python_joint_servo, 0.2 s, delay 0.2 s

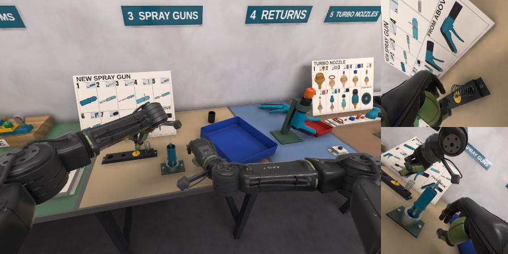R joints 71 46 -92 122 -2 -70 89, 537 -115 838, 56 7 -83, 82 11 56, 18, tips 15 30 124, 23 63 125, 7 63 125, -10 40 66, -22 39 60. L joints 87 5 -92 58 44 -93 58, 636 100 839, -10 44 -89, -97 -24 -1, 3, tips 17 -34 107, 18 -59 108, 6 -43 74, -10 -40 66, -22 -39 60. Torso joints 298. Base. Head -11 35. Camera 109 -19 1284, 80 -16 -58, -20 -98 0
right.servo_j([1.246, 0.802, -1.610, 2.136, -0.026, -1.213, 1.552])
right.gripper.move(0.018)
right.move_thumb(0.015, 0.030, 0.124)
right.move_index(0.023, 0.063, 0.125)
right.move_middle(0.007, 0.063, 0.125)
right.move_ring(-0.010, 0.040, 0.066)
right.move_little(-0.022, 0.039, 0.060)
left.servo_j([1.516, 0.084, -1.603, 1.010, 0.769, -1.619, 1.018])
left.gripper.move(0.003)
left.move_thumb(0.017, -0.034, 0.107)
left.move_index(0.018, -0.059, 0.108)
left.move_middle(0.006, -0.043, 0.074)
left.move_ring(-0.010, -0.040, 0.066)
left.move_little(-0.022, -0.039, 0.060)
torso.move(0.298)
base.move(0.000, 0.000, 0.000)
head.move(-0.199, 0.620)

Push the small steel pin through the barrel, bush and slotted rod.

right.move_index(0.024, 0.063, 0.125)
right.move_middle(0.007, 0.064, 0.125)
left.servo_j([1.491, 0.102, -1.609, 1.029, 0.752, -1.606, 1.034])
left.move_thumb(0.018, -0.034, 0.106)
left.move_index(0.018, -0.059, 0.107)
left.move_middle(0.006, -0.044, 0.074)
left.move_little(-0.021, -0.039, 0.060)
